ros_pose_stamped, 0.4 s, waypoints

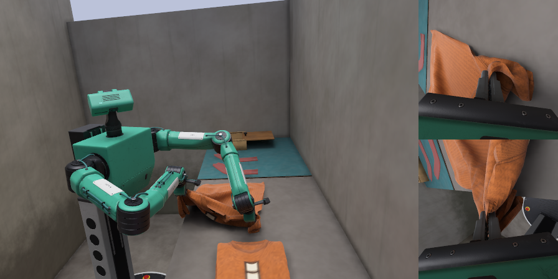R 336 108 194, -22 66 -72, 23 -68 -70, 3. L 656 193 63, -3 71 -70, 24 -68 -69, 3. Base. Camera 1049 -1055 840, -41 87 -28, 91 41 -8
right_pose: {position: {x: 0.3361, y: 0.1075, z: 0.1937}, orientation: {x: -0.914, y: -0.152, z: 0.060, w: 0.373}}
right_gripper: {position: 0.0032}
left_pose: {position: {x: 0.6557, y: 0.1930, z: 0.0629}, orientation: {x: -0.915, y: -0.118, z: -0.036, w: 0.383}}
left_gripper: {position: 0.0026}
base: {forward: 0.0000, left: 0.0000, turn_left: 0.000}

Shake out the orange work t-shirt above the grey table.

right_pose: {position: {x: 0.3320, y: 0.1055, z: 0.1872}, orientation: {x: -0.914, y: -0.153, z: 0.057, w: 0.370}}
right_gripper: {position: 0.0000}
left_pose: {position: {x: 0.6536, y: 0.1932, z: 0.0628}, orientation: {x: -0.915, y: -0.118, z: -0.036, w: 0.383}}
left_gripper: {position: 0.0000}
base: {forward: 0.0001, left: -0.0001, turn_left: 0.000}
